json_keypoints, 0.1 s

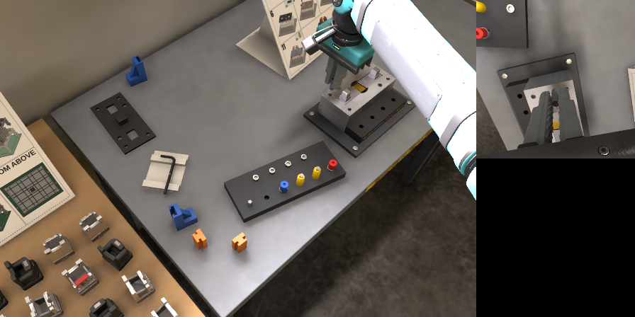R 633 -433 150, 1 1 -100, 98 -21 1, 9. Camera 428 200 823, 32 -44 -84, -81 -59 0
{"arm": {"points": [632.4, -433.4, 269.8, 619.4, -429.6, 149.7, 647.4, -435.8, 149.9]}}

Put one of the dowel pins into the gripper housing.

{"arm": {"points": [634.0, -482.1, 246.0, 625.2, -480.1, 125.9, 644.8, -484.4, 126.0]}}
